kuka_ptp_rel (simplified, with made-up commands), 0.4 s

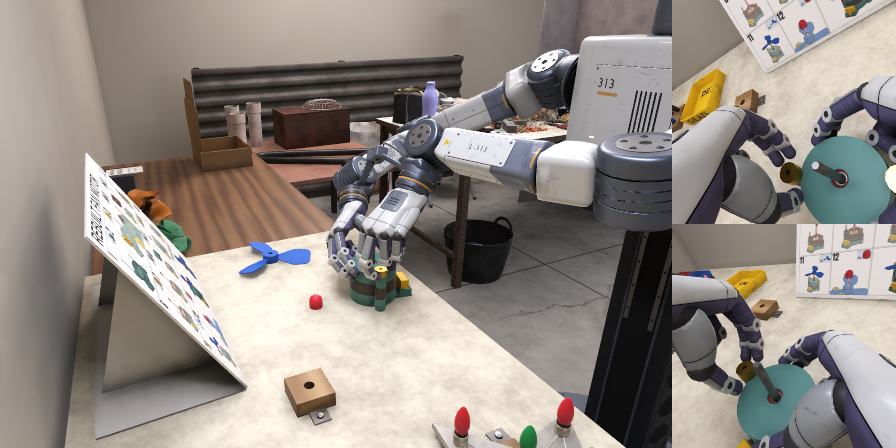R joints 47 48 -59 91 104 -35 17, 581 -110 63, -20 77 -60, 97 26 0, 78, tips 15 -2 125, 23 91 126, 6 91 125, -11 43 56, -22 42 51. L joints 80 4 -90 84 44 -94 98, 587 -58 82, 0 1 -100, -94 -33 -1, 29, tips 13 -24 124, 23 -69 126, 6 -68 125, -10 -40 66, -22 -39 59. Torso joints 667. Base. Camera 942 578 462, -37 -85 -38, -92 40 -2

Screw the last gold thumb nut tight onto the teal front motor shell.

R: GRIP(62.7)
L: PTP_REL {A1 0.09, A2 -0.32, A3 0.11, A4 -0.60, A5 0.07, A6 0.12, A7 -0.29}
L: GRIP(6.5)
L: SET_thumb({thumb_x -1.5, thumb_y -6.4, thumb_z 0.4})
L: SET_index({index_x -0.1, index_y 10.7, index_z 0.3})
L: SET_middle({middle_x -0.1, middle_y 9.1, middle_z 0.0})
